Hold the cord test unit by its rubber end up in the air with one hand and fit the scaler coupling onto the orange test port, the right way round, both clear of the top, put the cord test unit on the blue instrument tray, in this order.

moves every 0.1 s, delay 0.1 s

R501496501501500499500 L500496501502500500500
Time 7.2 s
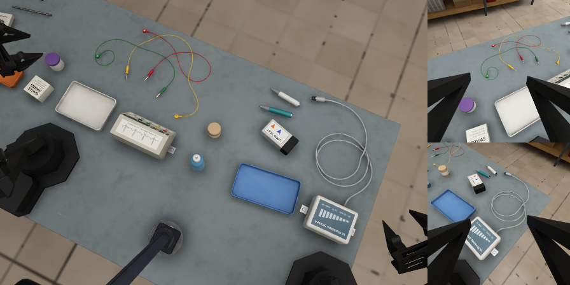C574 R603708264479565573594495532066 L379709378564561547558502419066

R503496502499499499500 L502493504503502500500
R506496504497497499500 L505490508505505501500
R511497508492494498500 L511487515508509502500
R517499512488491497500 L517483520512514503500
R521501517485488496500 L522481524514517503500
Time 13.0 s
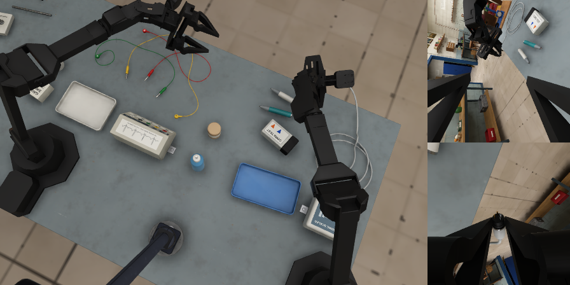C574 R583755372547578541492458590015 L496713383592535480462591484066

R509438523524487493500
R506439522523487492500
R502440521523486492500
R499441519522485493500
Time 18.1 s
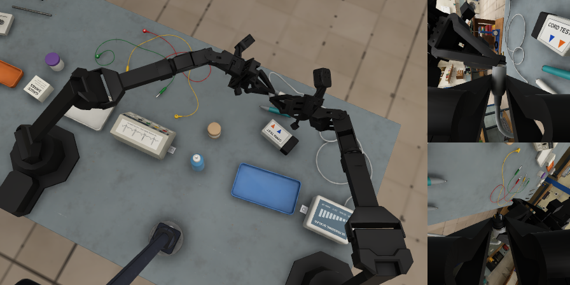C574 R539732348431549553433428479015 L539731355588531465471595512014

hold
hold
R504480499
R508477496
R516474489505500498500
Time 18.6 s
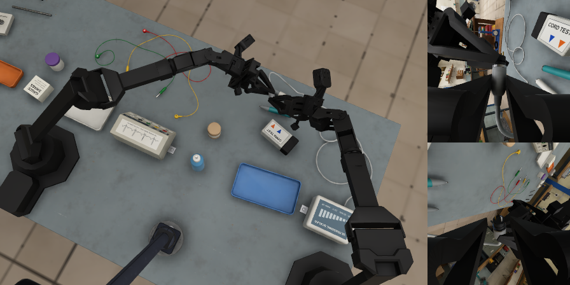C574 R539732348430550552433429479027 L539731355588531465471595512014

R526473479506498494500
R530480473507496489513
R529491472508493484500
R522502474508491481523
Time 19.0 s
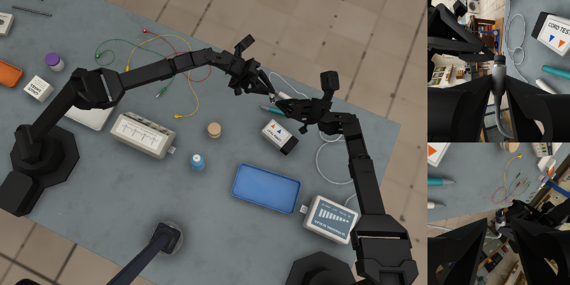C574 R545729343432552551430433476030 L539731355588531465471595512014

R514510476508489480500
R509513478507488480518
R509513479507487480500
R509512480507487480500
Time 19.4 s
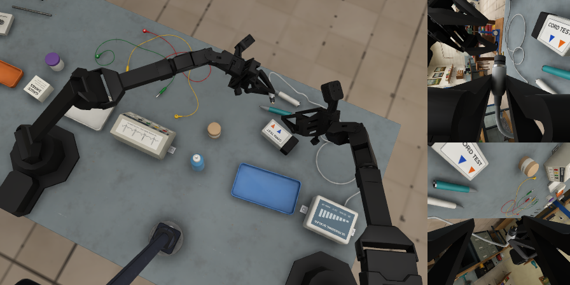C574 R551735335438563547421450464062 L539731355588531465471595512014

R509512480507486480500
R510511481507486480500
R511511481507485480500
R511512482507485481500
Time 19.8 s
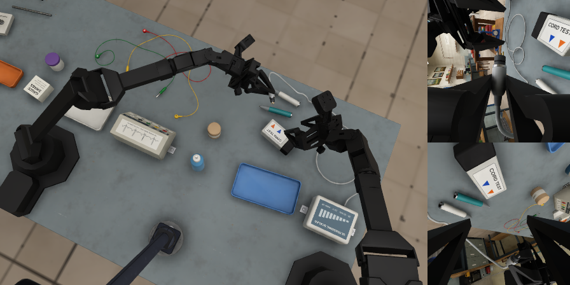C574 R555743329447574541419469450066 L539731355588531465471595512014

R511513482506485481500
R510520485505485482500
R507530488504485484500
R503533493503488488500
